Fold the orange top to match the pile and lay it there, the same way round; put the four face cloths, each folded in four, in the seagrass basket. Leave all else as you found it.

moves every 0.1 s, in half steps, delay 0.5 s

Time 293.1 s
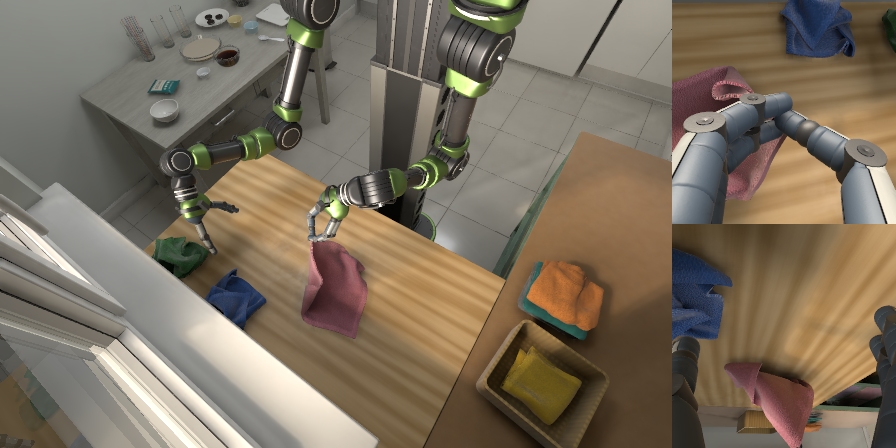C558 R398721387539591490524500597126t500424646i512574647m488574647e443695463 L470706370443570457435493575000t500502640i512497643m488494645e572705433

hold
hold
hold
R502492501e498492499 L501492503e499494497
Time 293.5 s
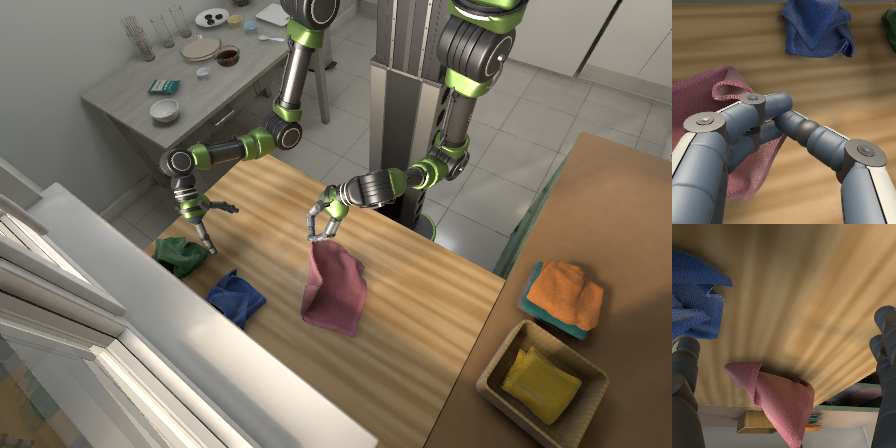C558 R398721387539591490524500597126t500424646i512574647m488574647e443695463 L470706370443570457435492576000t500502640i512497643m488494645e572705433

R502478501e498478499 L501478503e499480497
R502458501e499462497 L501458503e497462497
R501442503e497450497 L502442501e495452496
R501434503e497444497 L502436501e494448494
R501438503e497444497 L502438501e495446496
R502442501e499444497 L502444501e497446497
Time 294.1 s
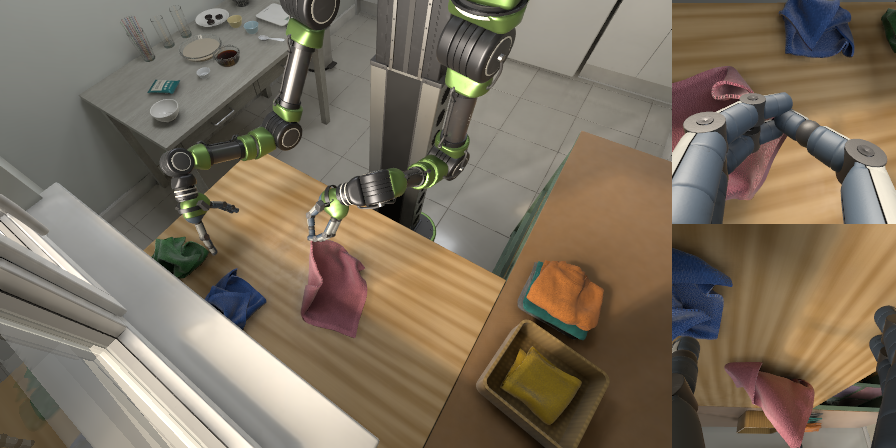C558 R398721387539591490524500597126t500424646i512574647m488574647e443695463 L470706370443570458435492576000t500502640i512497643m488494645e572705433

R502454501e502446501 L502454501e501446503
Re502460501 Le503458503
hold
hold
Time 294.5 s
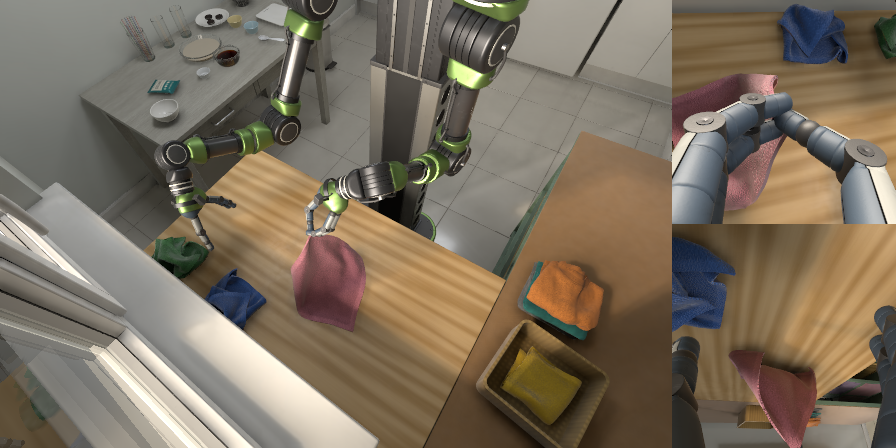C558 R398713387539591490524500597126t500424646i512574647m488574647e443688463 L470698370442570458435492576000t500502640i512497643m488494645e571698432

hold
hold
hold
hold
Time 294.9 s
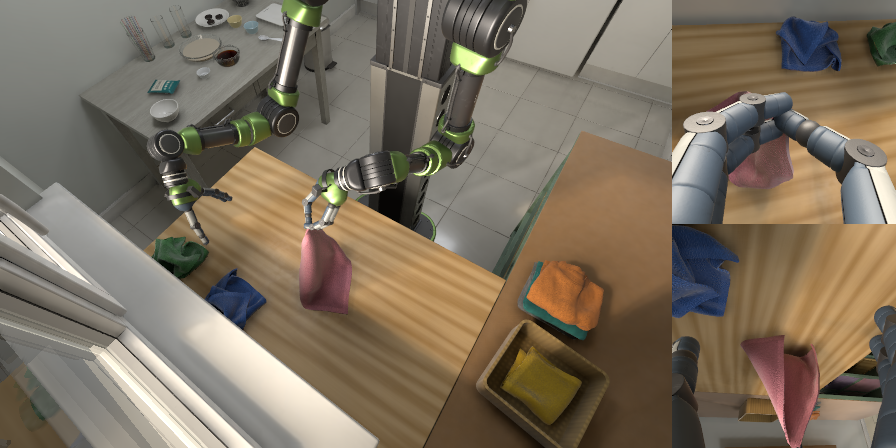C558 R398705386539591490524500597126t500424646i512574647m488574647e443679463 L470690370443570457435492576000t500502640i512497643m488494645e571690432

hold
hold
hold
hold
